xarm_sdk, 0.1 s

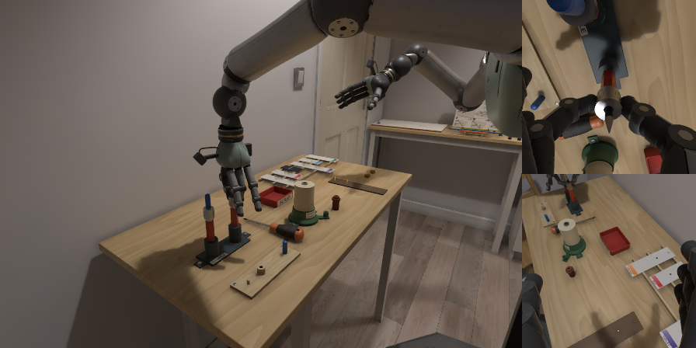R 486 -207 1116, 49 71 -51, 84 -55 4, 126, tips 0 -75 145, 23 74 147, 0 74 147, -23 74 147. L 651 323 932, 1 1 -100, 88 -47 0, 17, tips 0 18 144, 23 -78 145, 0 -17 145, -23 -82 144. Base. Camera 250 885 1238, 47 -82 -34, -87 -49 -1
right.set_servo_cartesian([486.0, -207.5, 1116.0, 175.5, -58.9, 60.8])
right.set_gripper_position(850)
right.move_thumb(0.0, -75.3, 145.1)
right.move_index(23.0, 73.6, 146.7)
right.move_middle(0.0, 73.6, 146.7)
right.move_ring(-23.0, 73.6, 146.7)
left.set_servo_cartesian([650.7, 323.4, 932.4, 179.8, -0.5, 62.0])
left.set_gripper_position(116)
left.move_thumb(0.0, 17.9, 144.1)
left.move_index(23.0, -77.6, 145.4)
left.move_middle(0.0, -17.0, 145.4)
left.move_ring(-23.0, -81.9, 143.7)
base.move(0.0, 0.0, 0.0)

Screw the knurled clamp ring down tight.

right.set_servo_cartesian([485.5, -207.9, 1116.1, 175.3, -59.0, 60.9])
left.set_servo_cartesian([649.5, 323.0, 932.5, 179.8, -0.5, 61.9])
left.set_gripper_position(17)
left.move_thumb(0.0, -10.6, 129.3)
left.move_index(23.0, -77.5, 145.5)
left.move_middle(0.0, 22.5, 121.1)
left.move_ring(-23.0, -81.6, 143.9)
base.move(0.0, -0.1, 0.0)
